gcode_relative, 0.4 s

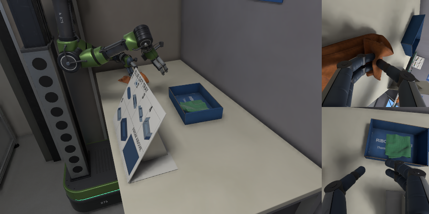R 462 -224 201, 50 0 -87, 16 -98 9, 42, tips 0 -30 145, 12 29 147, -12 29 146. L 381 89 57, 33 -66 -67, 30 -60 74, 1, tips 0 9 144, 12 -9 145, -12 -9 145. Base. Camera 156 -1223 625, 24 81 -53, 95 -30 -4

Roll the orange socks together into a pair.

T1 G91 G1 X0.0 Y0.0 Z0.0 A0.0 B0.0 C0.0 S42.9
T2 G91 G1 X-5.0 Y4.4 Z-4.2 A-2.1 B-1.2 C2.6 S0.0
